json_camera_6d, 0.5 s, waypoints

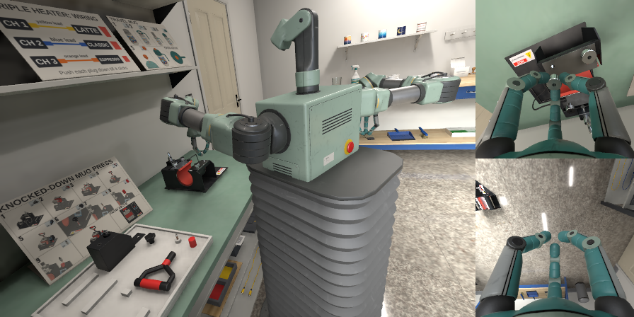R 649 -134 1122, 15 92 37, -57 -23 79, 14, tips 0 -15 147, 13 8 146, -13 7 146. L -192 -34 1149, 15 92 37, -23 40 -89, 18, tips 0 16 146, 15 -9 146, -16 -8 145. Base. Camera 1372, -15 -91 -38
{"right": {"position": [0.649, -0.134, 1.122], "rotation": [-0.809, 0.330, -0.487, -0.569, -0.230, 0.790], "gripper": 0.014, "thumb": [0.000, -0.015, 0.147], "index": [0.013, 0.008, 0.146], "middle": [-0.013, 0.007, 0.146]}, "left": {"position": [-0.192, -0.034, 1.149], "rotation": [0.960, -0.048, -0.275, -0.235, 0.395, -0.888], "gripper": 0.018, "thumb": [0.000, 0.016, 0.146], "index": [0.015, -0.009, 0.146], "middle": [-0.016, -0.008, 0.145]}, "base": [0.000, 0.000, 0.000]}

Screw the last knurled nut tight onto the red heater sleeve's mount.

{"right": {"position": [0.648, -0.134, 1.121], "rotation": [-0.809, 0.327, -0.488, -0.569, -0.229, 0.790], "gripper": 0.014, "thumb": [0.000, -0.015, 0.147], "index": [0.013, 0.008, 0.147], "middle": [-0.013, 0.008, 0.147]}, "left": {"position": [-0.191, -0.032, 1.154], "rotation": [0.961, -0.042, -0.274, -0.235, 0.401, -0.885], "gripper": 0.004, "thumb": [0.000, 0.009, 0.143], "index": [0.005, -0.004, 0.141], "middle": [-0.006, -0.003, 0.140]}, "base": [0.000, 0.000, 0.000]}
